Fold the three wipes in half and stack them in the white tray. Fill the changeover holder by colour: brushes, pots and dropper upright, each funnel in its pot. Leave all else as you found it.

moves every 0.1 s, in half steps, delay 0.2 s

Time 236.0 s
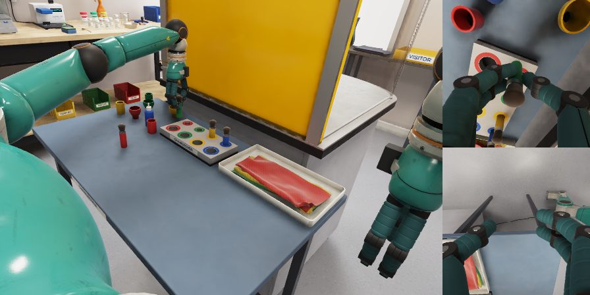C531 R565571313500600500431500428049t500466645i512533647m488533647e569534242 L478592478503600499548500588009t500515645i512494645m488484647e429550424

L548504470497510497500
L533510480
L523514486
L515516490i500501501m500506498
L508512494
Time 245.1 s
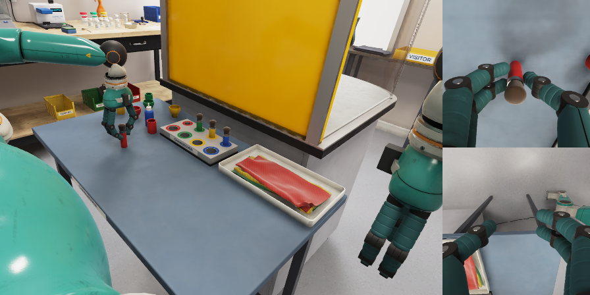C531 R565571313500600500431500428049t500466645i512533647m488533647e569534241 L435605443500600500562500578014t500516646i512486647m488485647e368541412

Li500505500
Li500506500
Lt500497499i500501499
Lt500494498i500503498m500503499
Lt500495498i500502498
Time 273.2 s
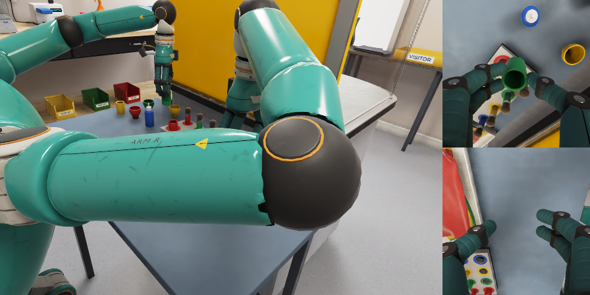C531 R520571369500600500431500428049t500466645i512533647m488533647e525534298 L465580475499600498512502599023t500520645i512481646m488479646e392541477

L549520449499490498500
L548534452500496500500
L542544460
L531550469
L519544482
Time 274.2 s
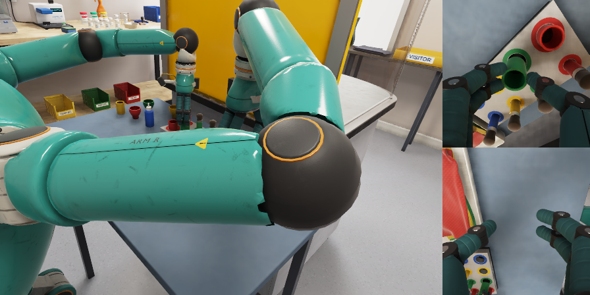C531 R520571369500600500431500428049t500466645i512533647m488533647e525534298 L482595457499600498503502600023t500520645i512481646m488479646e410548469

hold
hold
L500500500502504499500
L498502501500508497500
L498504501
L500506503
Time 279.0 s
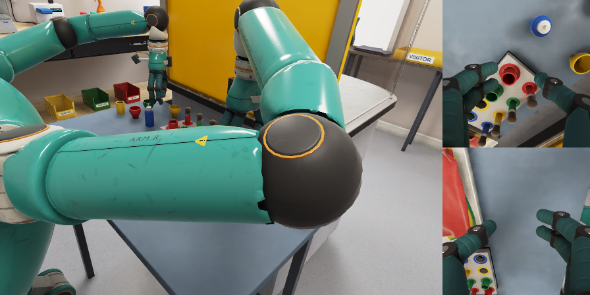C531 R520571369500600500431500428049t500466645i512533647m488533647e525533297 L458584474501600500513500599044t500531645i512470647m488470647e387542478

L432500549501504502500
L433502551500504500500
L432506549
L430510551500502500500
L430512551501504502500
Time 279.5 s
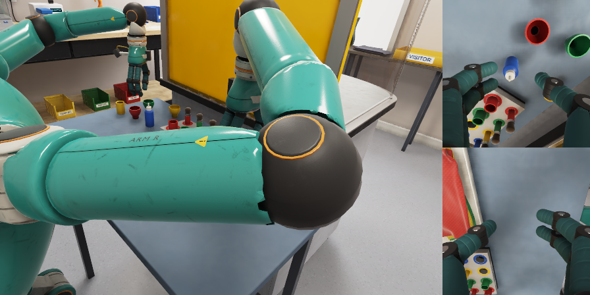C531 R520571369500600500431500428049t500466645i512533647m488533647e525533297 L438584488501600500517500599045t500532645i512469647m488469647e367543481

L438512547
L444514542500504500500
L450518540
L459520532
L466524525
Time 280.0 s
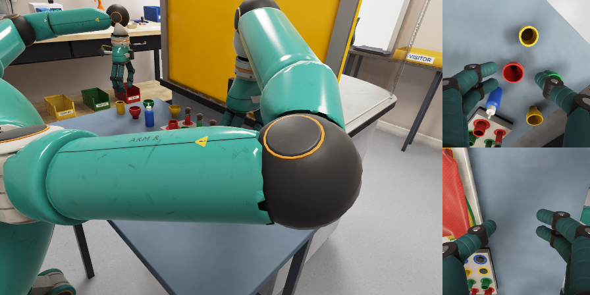C531 R520571369500600500431500428049t500466645i512533647m488533647e525533297 L421588501501600500520500598045t500532645i512469647m488469647e352543480

L474528522
L479528518
L488518510
L497506503
hold
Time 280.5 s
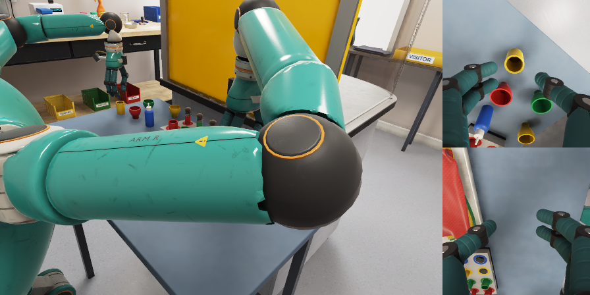C531 R520571369500600500431500428049t500466645i512533647m488533647e525533297 L413594507500600500520500598045t500532645i512469647m488469647e345545479

hold
hold
L499508498
L499518496t500499500i500501500m500501500
L497522497
L497518497
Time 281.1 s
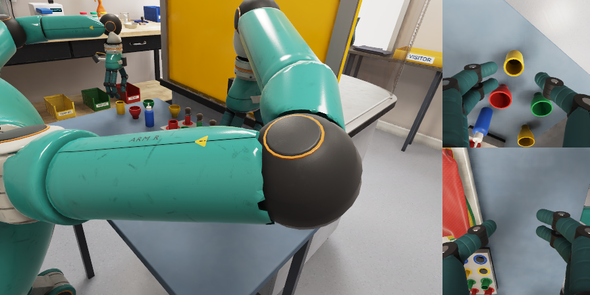C531 R520571369500600500431500428049t500466645i512533647m488533647e525533297 L413596507500600500520500598045t500532645i512469647m488469647e345545479

L499518498t500496499i500503499m500503499
L500518500t500499500i500501500m500501500e503498500
L500518500t500496500i500503500m500503500
L500516500t500501500i500499500m500499500
L500516500t500497500i500502500m500503500
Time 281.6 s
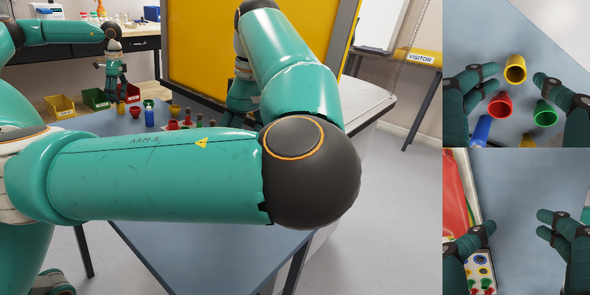C531 R520571369500600500431500428049t500466645i512533647m488533647e525534298 L413601507500600500520500598041t500530645i512471646m488471646e344546479

L500514500t500501500i500500501m500500501
L500508500i500501500m500500501
Lm500499500
hold
Li500499500
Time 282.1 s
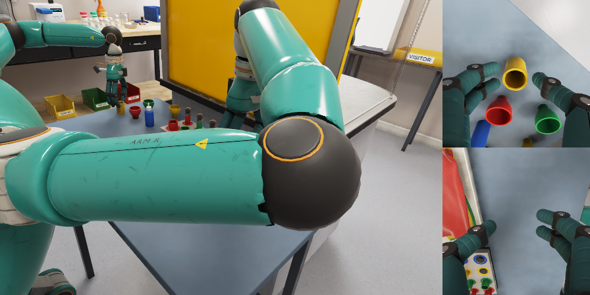C531 R520571369500600500431500428049t500466645i512533647m488533647e525534298 L413605507500600500520500598039t500529645i512472647m488472647e344547479

Lt500497500i500504500m500505500
Lt500496500i500505500
Lt500496500m500505500
Lt500496500i500505500m500506500
Lt500496500i500505500m500505500
Lt500496500i500505500m500506500
Lt500501500i500505500m500501499
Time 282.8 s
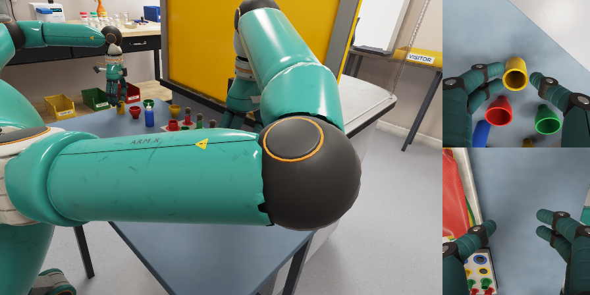C531 R520571369500600500431500428049t500466645i512533647m488533647e525534298 L413605507500600500520500598028t500524645i512478646m488479647e344547479

Li500505500m500500499
Lt500499500i500501500m500502499
Lt500494499i500501499m500505499
Lt500492498i500501499m500506499
Lt500494498m500505499
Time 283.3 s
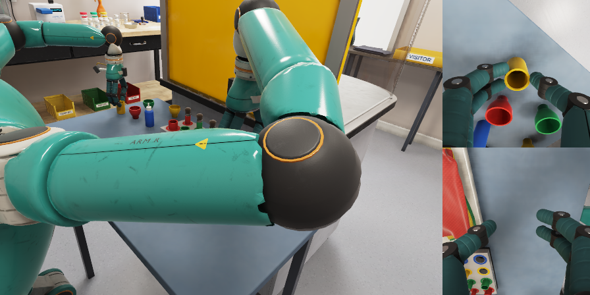C531 R520571369500600500431500428049t500466645i512533647m488533647e525534298 L413605507500600500520500598026t500525645i512483647m488480646e344547479

Li500503499
Lt500495499m500506499
hold
Lm500506498
hold
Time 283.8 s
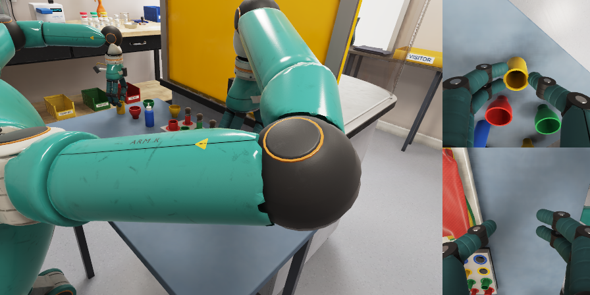C531 R520571369500600500431500428049t500466645i512533647m488533647e525534298 L413605507500600500520500598024t500523645i512482646m488480647e344547479

L500498500
L500488500
L500474500
L499468498
L497466497
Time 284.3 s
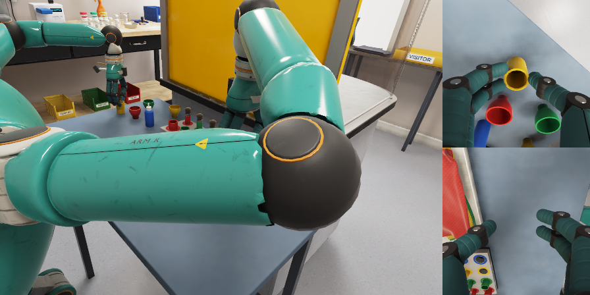C531 R520571369500600500431500428049t500466645i512533647m488533647e525534298 L413604507500600500520500598024t500523645i512482646m488481647e344546479

L499464490
L500460482
L504462471
L509468467
L515476464498498501500
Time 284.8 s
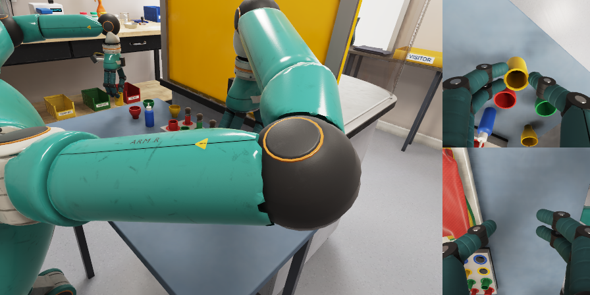C531 R520571369500600500431500428049t500466645i512533647m488533647e525534298 L412594504501600500520500598024t500523645i512483646m488481647e343544478

L522484461498494501500
L531486456499492498500
L537488451499494498500
L540490448499494498500
L546490446499492498500e538496508
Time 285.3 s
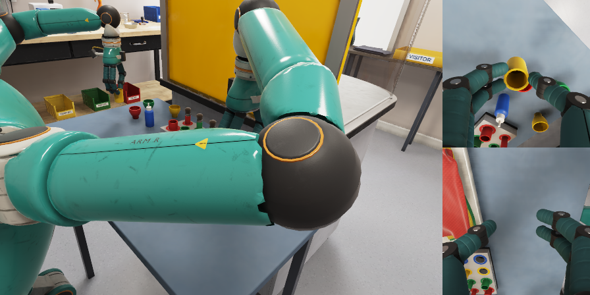C531 R520571369500600500431500428049t500466645i512533647m488533647e525534298 L417588494501600500516500599024t500523645i512483646m488481647e345542479

L549492443499492498500e542492507
L551494442499492498500
L553496442499494498500
L553498448499494498500
L555500451
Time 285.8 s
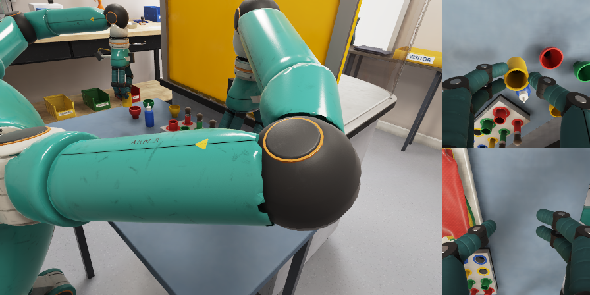C531 R520571369500600500431500428049t500466645i512533647m488533647e525534298 L431585477502600499509500600024t500523645i512483646m488481647e359541481

L555500451
L560502453
L562502453
L567502455
L568504456
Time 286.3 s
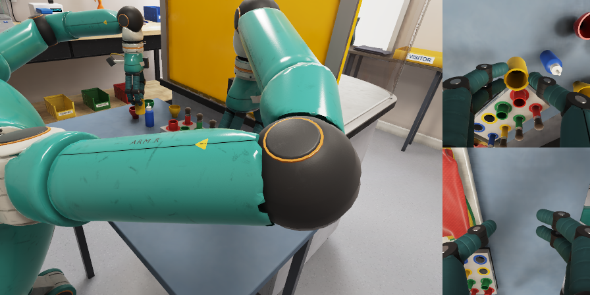C531 R520571369500600500431500428049t500466645i512533647m488533647e525534298 L445585465502600499507501600024t500523645i512483646m488481647e372542481

L571504457
L569504458e572494477
L566504463
L565506466
L564508470
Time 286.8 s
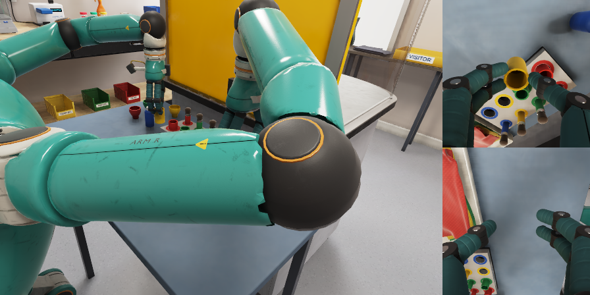C531 R520571369500600500431500428049t500466645i512533647m488533647e525534298 L465586452502600499507501600024t500523645i512483646m488481647e397542475

L562508474
L563512481
L563518489
L559522495500500500500
L548524501
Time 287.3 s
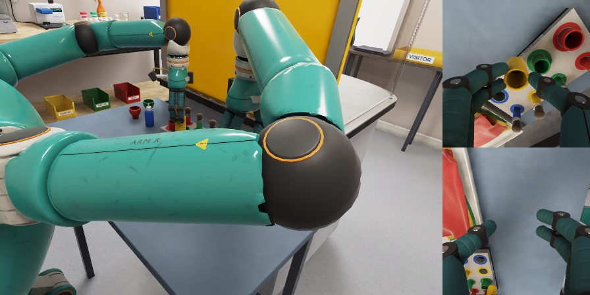C531 R520571369500600500431500428049t500466645i512533647m488533647e525534298 L483589445502600499507501600024t500523645i512483646m488481647e413544466

L532522504
L518520506
L509520505
L505518503
hold
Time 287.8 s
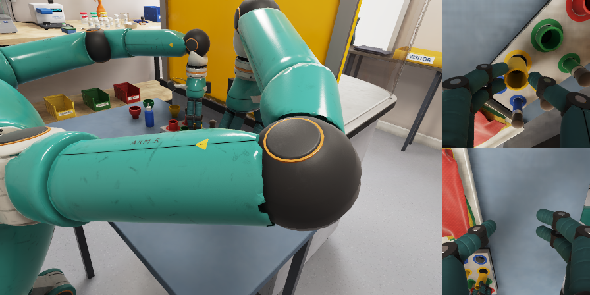C531 R520571369500600500431500428049t500466645i512533647m488533647e525534298 L492594445502600499506501600024t500523645i512483646m488481647e419546462

hold
L500500500
hold
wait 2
L499502498503500500500
L499504498
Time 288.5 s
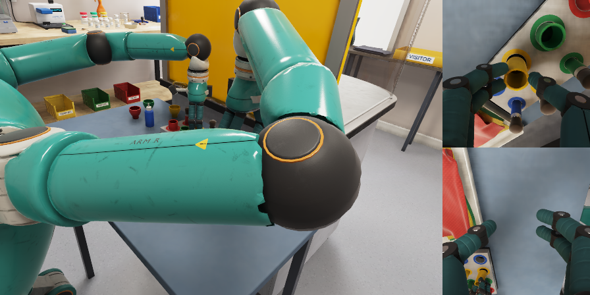C531 R520571369500600500431500428049t500466645i512533647m488533647e525534298 L493596446502600499506501600024t500523645i512483646m488481647e420547461

L500504500
L500506500
L500508500
L500508500
L500508500
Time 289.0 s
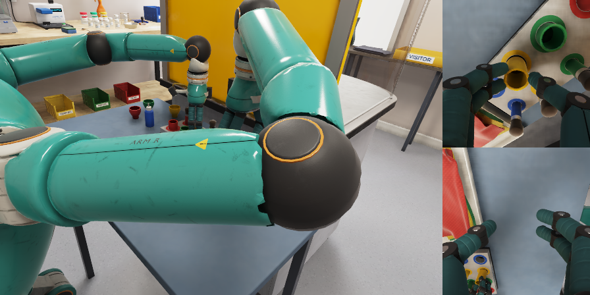C531 R520571369500600500431500428049t500466645i512533647m488533647e525534298 L493598446502600500506499600024t500523645i512483646m488481647e420548461

L500510500
L500514500
L500520500t500493498m500506498
L502522499t500492498
L500512500m500507498
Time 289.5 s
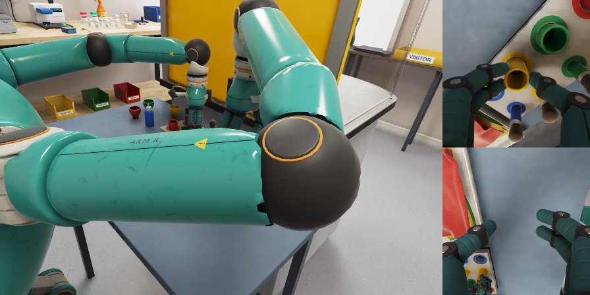C531 R520571369500600500431500428049t500466645i512533647m488533647e525534298 L493601446502600501506499600024t500523645i512483646m488481646e419550462

Li500503499
L500500500
hold
hold
hold
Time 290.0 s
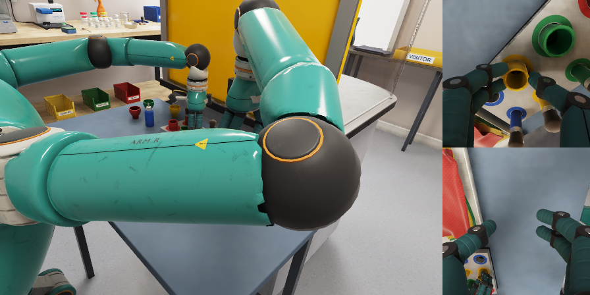C531 R520571369500600500431500428049t500466645i512533647m488533647e525534298 L493602446502600500506499600023t500522645i512482646m488481646e419550462

Lt500496499i500502500m500504499
Lt500501500i500501500m500501500
Lt500502500i500498500m500499500
Lt500503500i500497500m500497500
Lt500503500i500495500m500496500
Lt500504500i500493500m500494500
Lt500502500i500494500m500495500
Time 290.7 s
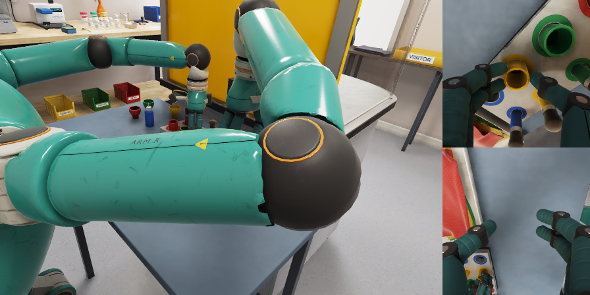C531 R520571369500600500431500428049t500466645i512533647m488533647e525534298 L493602446502600500507499600030t500526646i512479647m488478647e419550462

hold
hold
Li500499500m500499500
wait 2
L500486500
L500472500
L500464500
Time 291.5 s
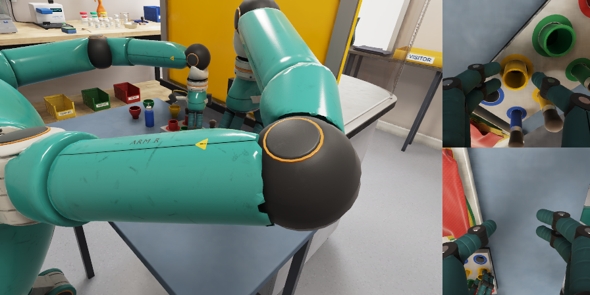C531 R520571369500600500431500428049t500466645i512533647m488533647e525534298 L493602446502600500507499600037t500528646i512473647m488473647e419550462

L500464500t500501500i500499500m500499500
L498462501
L495460504500502503500t500502500i500498500m500498500
L491462505
L490470506500502503500i500498500
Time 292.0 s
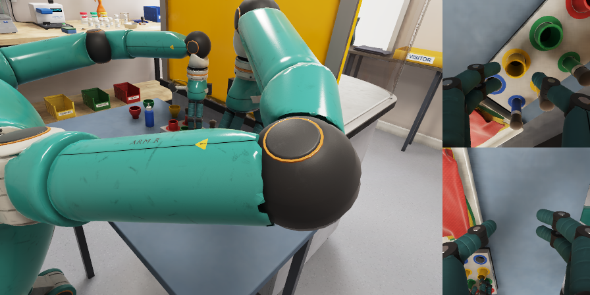C531 R520571369500600500431500428049t500466645i512533647m488533647e525534298 L493592446502600500507499600039t500529646i512473647m488473647e420544461

L482480513500502503500m500499500
L473490520498504501500t500501500m500499500
L459494532
L449494542500502500500t500501500i500499500m500499500
L439494551500502500500
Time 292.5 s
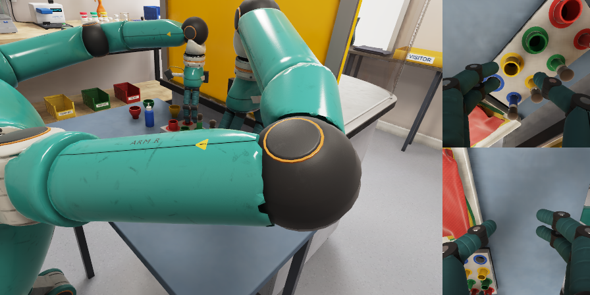C531 R521571369500600500431500428049t500466645i512533647m488533647e525534298 L488586449500600500509500600042t500530646i512471647m488471647e417542463

L434496555500504500500t500501500i500499500m500499500
L432498556
L432498556500502500500t500501500i500499500m500499500
L436498554500502500500
L442498549
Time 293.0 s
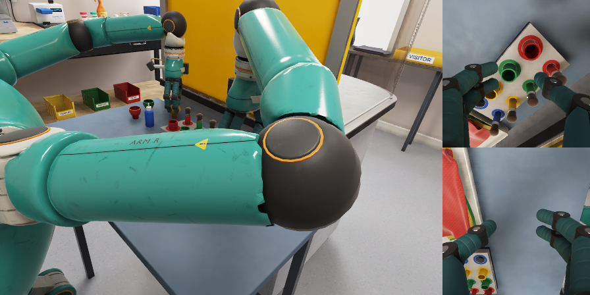C531 R520571369500600500431500428049t500466645i512533647m488533647e525534298 L470585464501600500512500599044t500531646i512470647m488470647e396542476

L446502545500502503500
L451504541
L454508538500502500500
L456512537500502500500
L459512535
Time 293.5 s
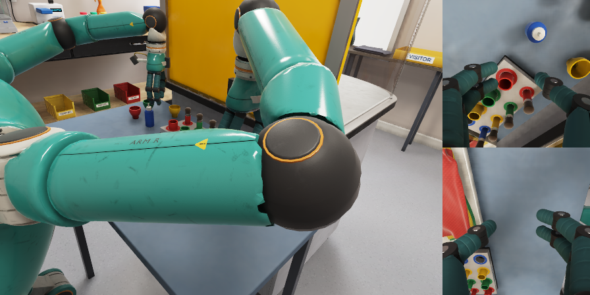C531 R520571369500600500431500428049t500466645i512533647m488533647e525534298 L456585476500600500513500599045t500532646i512469647m488469647e384543479

L463514531500502500500
L477510519
hold
hold
hold
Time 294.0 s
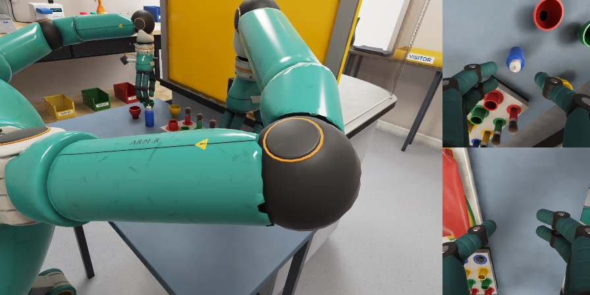C531 R520571369500600500431500428049t500466645i512533647m488533647e525534298 L446589484501600500515500599045t500532646i512469647m488469647e373545481

hold
L497512500
L497522500e497504500
L499528498e496504501
L500526500t500499500i500501500m500501500
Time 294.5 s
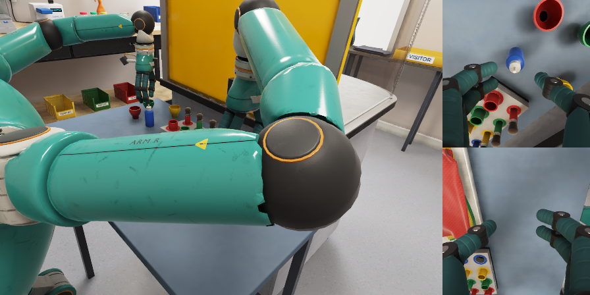C531 R520571369500600500431500428049t500466645i512533647m488533647e525534298 L446590484500600500515500599045t500532646i512469647m488469647e373545482

L500528500
L500528500
L499528498t500499500i500501500m500501500
L500528500
L500528500t500496499i500503499m500503499
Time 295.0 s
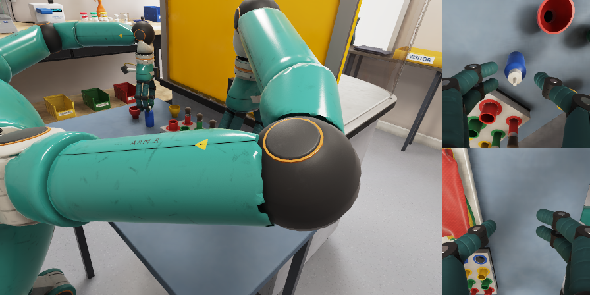C531 R520571369500600500431500428049t500466645i512533647m488533647e525534298 L446597484500600500515500599044t500531646i512470647m488470647e372547482

L500526500t500499500i500501500m500501500
L500514500t500499500i500501500m500501500
hold
hold
Lt500496500i500504500m500504500
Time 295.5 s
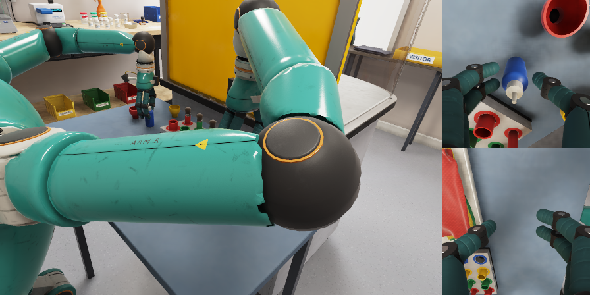C531 R520571369500600500431500428049t500466645i512533647m488533647e525534298 L446603484500600500515500599040t500529646i512472646m488472647e372550482

Lt500495500i500505500m500505500
Lt500495500m500505500
Lt500495500i500505500m500505500
Lt500495500i500505500m500505500
Lt500495500m500505500
Lt500500499i500505500m500500499
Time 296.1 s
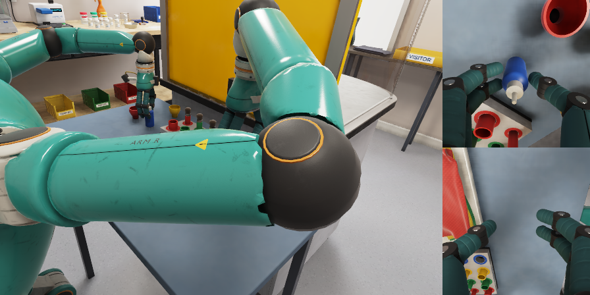C531 R520571369500600500431500428049t500466645i512533647m488533647e525534298 L446603484500600500515500599029t500523646i512477646m488477647e372550482

Lt500501499i500504500m500500499
Li500505500
Lt500497500i500500499m500502500
Lt500493498i500501499m500504499
Lt500495499m500503500
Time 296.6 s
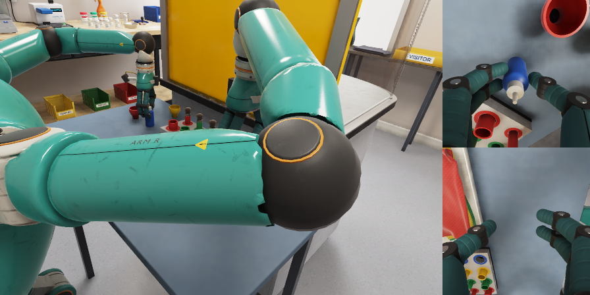C531 R520571369500600500431500428049t500466645i512533647m488533647e525534298 L446603484500600500515500599026t500524645i512482647m488477646e372550482

Lt500496499
Lt500496499i500503499m500504499
Lt500495499m500505499
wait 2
L500486500
L502472499
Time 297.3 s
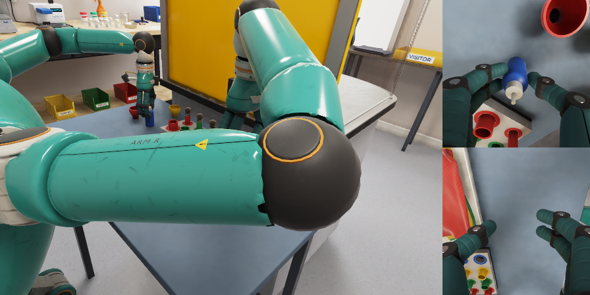C531 R520571369500600500431500428049t500466645i512533647m488533647e525534298 L446603484500600500515500599024t500521645i512482646m488478647e372550482

L503464497
L503464495
L508462488500496500500
L514462483498494501500
L522460474497494500500
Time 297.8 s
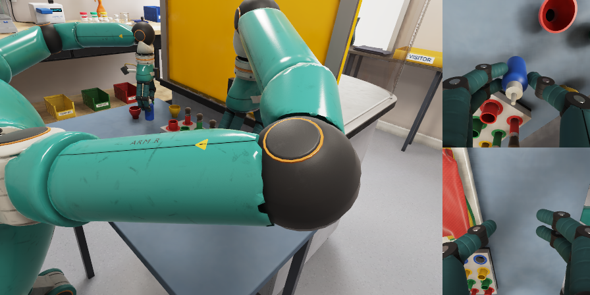C531 R520571369500600500431500428049t500466645i512533647m488533647e525534298 L447595482500600500514500599024t500521645i512482646m488478647e373547482

L531464466497492500500
L536470462499492498500
L539478459499494498500
L540488461497496500500
L543494458
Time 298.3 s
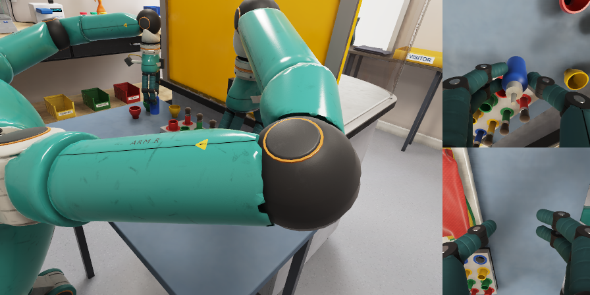C531 R520571369500600500431500428049t500466645i512533647m488533647e525534298 L454586474501600498508502600024t500521645i512482646m488478647e380544480

L550498453
L555498451e553492479
L559498448
L560498447
L560500447
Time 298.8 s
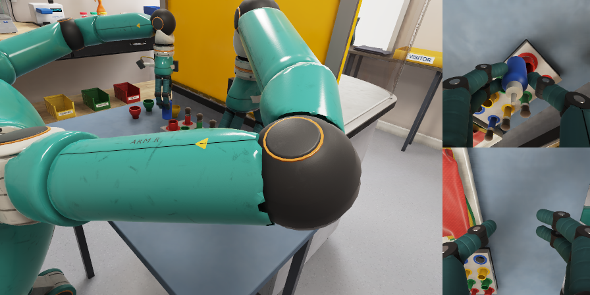C531 R520570369500600500431500428049t500466645i512533647m488533647e525534298 L467585462501600497506503600024t500521645i512482646m488478647e393542476

L560498447
L560498447
L560500450
L558500454
L555500457
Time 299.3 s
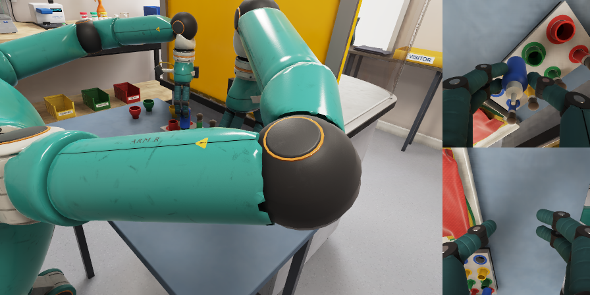C531 R520571369500600500431500428049t500466645i512533647m488533647e525534298 L486584446501600497506503600024t500521645i512482646m488478647e414541465

L553508464
L554518468m500506498
L550524476
L541528484
L525528489
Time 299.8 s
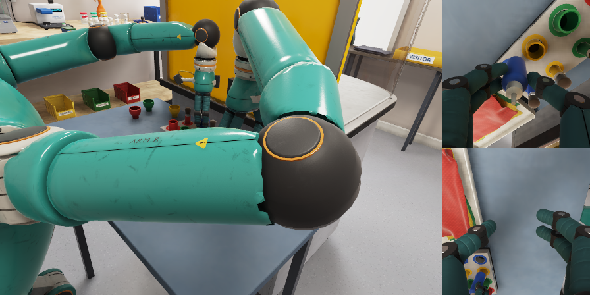C531 R521571369500600500431500428049t500466645i512533647m488533647e525534298 L500588436501600497506503600024t500521645i512482646m488478647e428542452

L512526495
L504522499
L503520500
L502512499
hold
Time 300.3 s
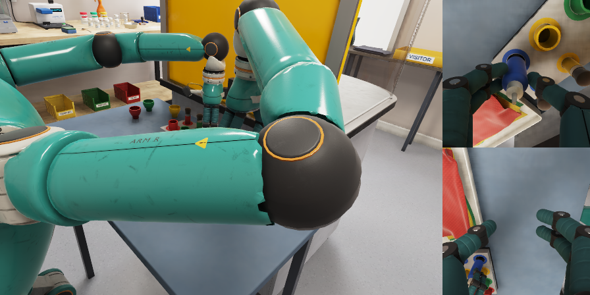C531 R520571369500600500431500428049t500466645i512533647m488533647e525534298 L504594435501600497506503600024t500521645i512482646m488478646e431546449

hold
hold
L500502500502500499500
L500504497504500499500
L500504497
L502504499
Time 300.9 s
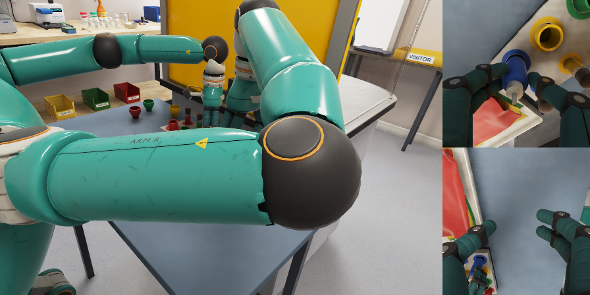C531 R520571369500600500431500428049t500466645i512533647m488533647e525534298 L504595435502600499506501600024t500521645i512482646m488478646e431546449

L500506500
L500508500
L500508500
L500508500
L500512500i500502500
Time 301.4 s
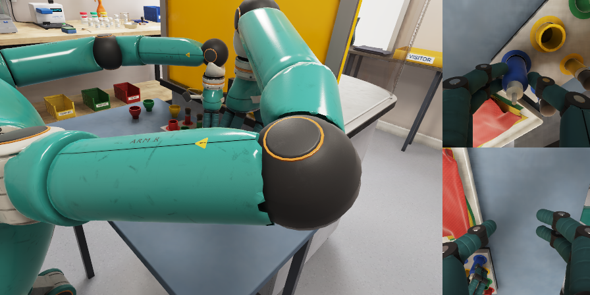C531 R520571369500600500431500428049t500466645i512533647m488533647e525534298 L505597435502600499506501600024t500521645i512482646m488478646e431547449

L500512500
L499516498
L499516498
L500510500
hold
